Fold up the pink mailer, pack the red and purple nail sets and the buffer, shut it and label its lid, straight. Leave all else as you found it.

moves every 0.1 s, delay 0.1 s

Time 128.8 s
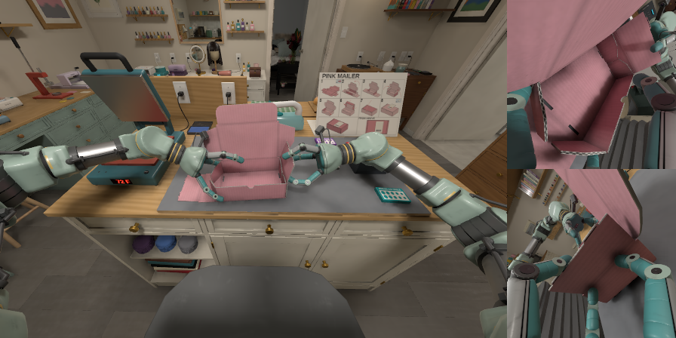C541 R528582352403525502525596514067t500461644i537526645m466523644e620580291 L481593353584554505554416493142t500575647i572457643m427462644e381553301 E501541

Ri501496501m500497500e497501503
R493498498t500499500
Ri502497501
hold
Rm499498500 Li443508502
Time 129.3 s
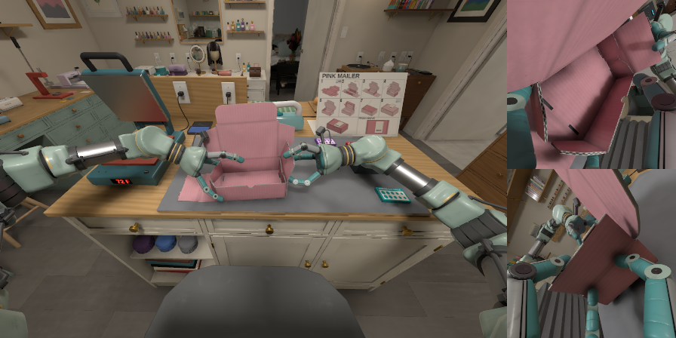C541 R528582352402521502522597514069t500459644i537526645m466523643e621580291 L481593353584554505554416493142t500575647i572457643m427462644e381552301 E501541

Rm499498501
Rt500498501i503498502m497499502
R493497498t500497502i502498502m496499503
R494497498500498502500t500488502i509502501m488504503 Li443509502
R494497498500498504500t500497502i503498501m494500503
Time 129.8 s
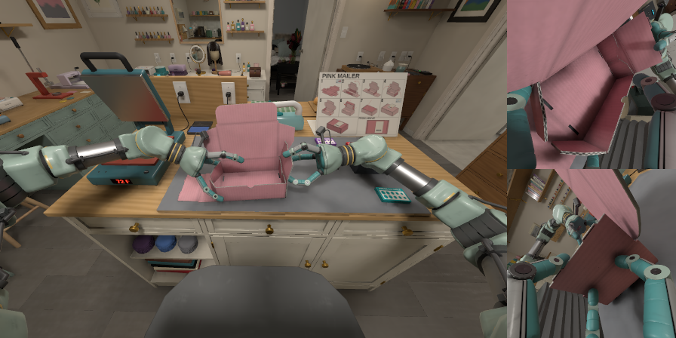C541 R528582352402521502522597514072t500455645i536527646m465524644e621580291 L481593353584554505554416493142t500575647i572457643m427462644e381552301 E501541

R495497498500498506500t500490501i511502500m485504502 Li443509503
R496498498500499509500t500492501i513502501m483504502
R498499498500498513500t500492500i515502500m482504501
R499501498499498516500i513500500m484502501 Li444509502
R499502498499498517500m488499500
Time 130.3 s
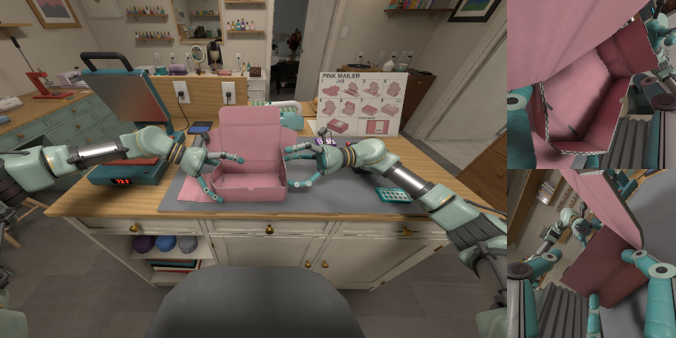C541 R529581352401512500512598515101t500443647i550530647m451533646e620583290 L481593353584554504554416493142t500575647i571458643m427461644e382553301 E501541

R499503498499498517500m491497500 Li445510502
R498502498499498513500m494495500
Ri500499500m497495500
Ri498500501m500496501
R495499499500500502500i497500501m503496501
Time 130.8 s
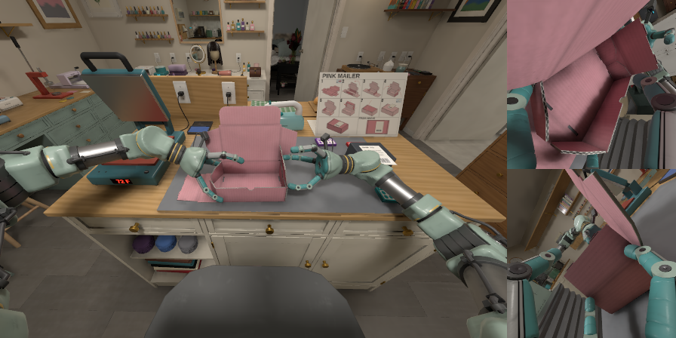C541 R530582352400496498496599514109t500442647i556529646m441530646e617591289 L481593353584554504554416494142t500575647i571458643m427460644e382553301 E501541

Ri496500501m505496501
R495499498i495500500m507496501
Ri494500500m509496501 Li445510503
Ri492500500m510496501
Ri493500501m512495501
Ri493500501m513495501
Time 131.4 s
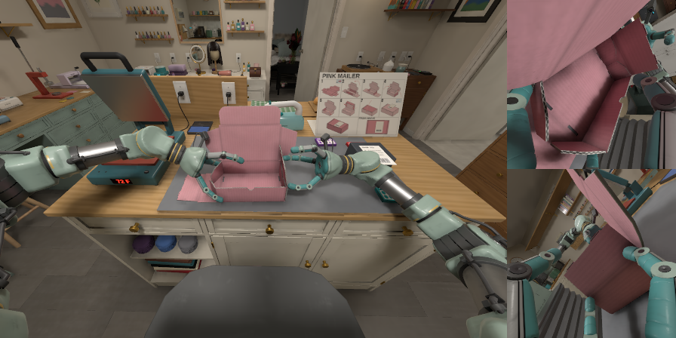C541 R530581351400496497495599515106t500442647i553529646m442530646e617591289 L481593353584554504554416494142t500575647i571458643m427460644e382553301 E501541

Rm513495501
Rt500498500i495499501m510497501
R495500499500500499500t500502500m507498501
R495501499500501497500t500503500i496498500m506499501
R495501499500501494500t500504500i496498500m506498501
R495502499500502493500t500503500i496498500
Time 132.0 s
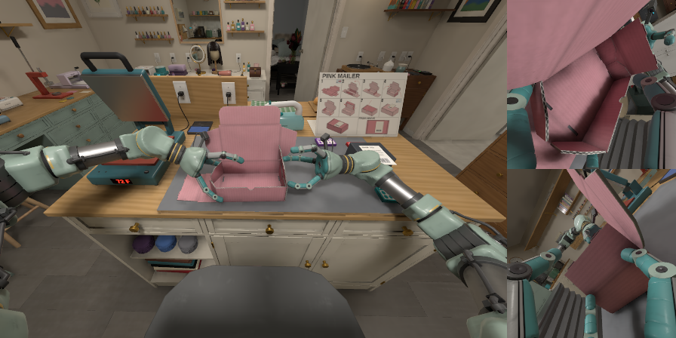C541 R530582351400497498497599514099t500443647i550528647m448528646e617590289 L481593353584554504554416494142t500575647i571458643m427460644e382553301 E501541

R496502500500502493500i495498500m506499500 Li445511503
R496504500500501494500t500503500i495498500m507499500
R497504500t500508500i495498500m502502500
R498505500t500508500i495498501m501502501
R499506499t500504500i494498501
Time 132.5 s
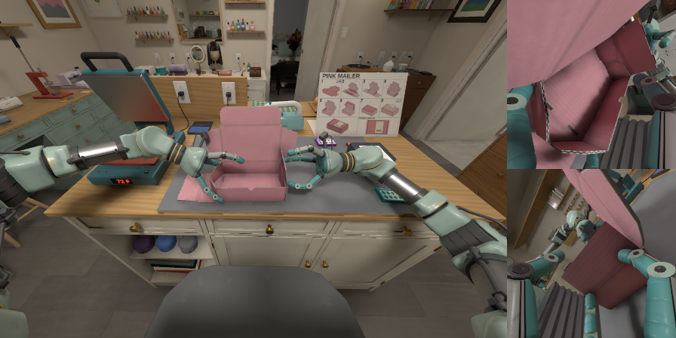C541 R530583352400506499506599514090t500449647i546525646m451526646e619587289 L481593353584554504554416494142t500575647i572458643m428460644e382553301 E501541

R499507499t500504499i494498500
R498508499t500505498
R498508499t500505497i494499499
R497508500t500506495i495499499
R495508500t500504495i494499497
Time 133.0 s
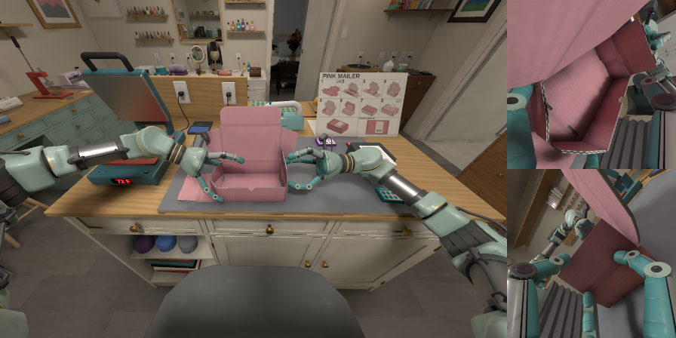C541 R530584352400506499506599514078t500458645i541522646m452520646e619588289 L481593353584554504554416494142t500575647i572459643m428460644e382553301 E501541

R494509500501501498500t500504494i494498494
R492510500501501495500t500504495i495498494
R491510500501502491500t500503496i496498494
R489511500502503486500t500502498i496498494
R488512500502504482500i496497494 Li445511503
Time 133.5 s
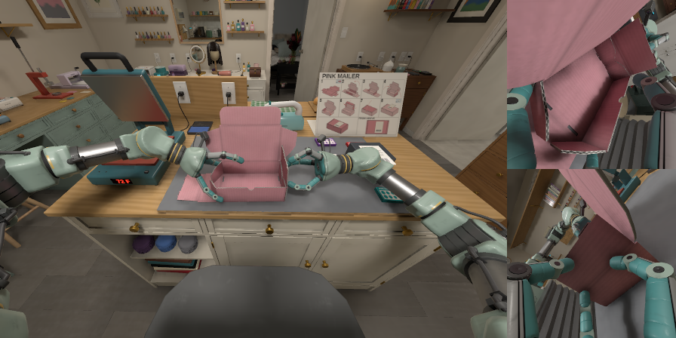C541 R529586352401510498510599513065t500465637i532519639m453513645e618587290 L481593353584554504554416494142t500575647i572458643m428460644e382553301 E501541

R488513500502504480500t500501499i496497495
R488514500502505478500t500505498i496497497
R489515500503505477500t500506501i494497498m520508499
R490516501503505476500t500512498i483491490m535501491 Li445511503
R490516502504506476500t500519492i475486482m546496481
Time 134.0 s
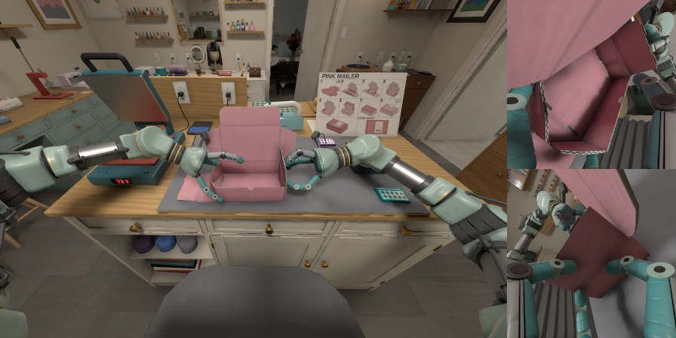C541 R528589352407536500535593513054t500470635i526515632m455503641e620577293 L480593353584554504554416494142t500575647i572458643m428460644e382553301 E501541

R491510502503505481500t500518488i477487482m536491478
R495506500t500511491i489493494m516493480
Rt500492507i510506512m489508505
Rt500479511i520512516m481514508
Rt500476511i520511514
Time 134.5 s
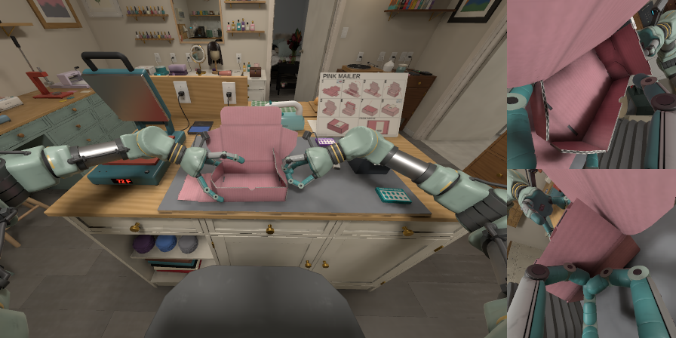C541 R526593352417555506556582513000t500488625i503502616m492502626e620570295 L481593353584554504554416494142t500575647i572459643m428460644e382553301 E501541

R499499499500500500500t500475510i514508507m489507503 L500499499500500500500
Rt500479508
Rt500483507m498501500
Rt500490504
Rt500496502
